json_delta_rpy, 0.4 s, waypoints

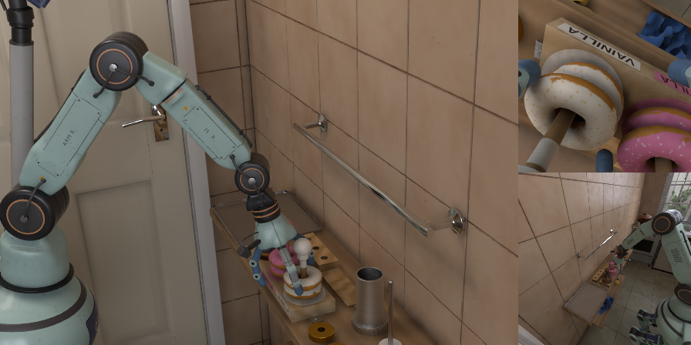R 480 -131 63, 24 -11 -96, -5 99 -13, 116, tips 0 -66 147, 57 33 147, -57 33 147. Base. Camera 233 -1442 903, 14 90 -40, 98 -18 -7

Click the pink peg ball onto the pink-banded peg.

{"arm": {"position": {"x": 3.5, "y": 1.3, "z": -0.9}, "thumb": {"thumb_x": 0.0, "thumb_y": 0.6, "thumb_z": 0.0}, "index": {"index_x": -0.3, "index_y": 0.5, "index_z": -0.1}, "middle": {"middle_x": -0.3, "middle_y": 0.3, "middle_z": -0.1}}, "base": {"forward": 0.0, "left": -0.2, "turn_left": 0.0}}
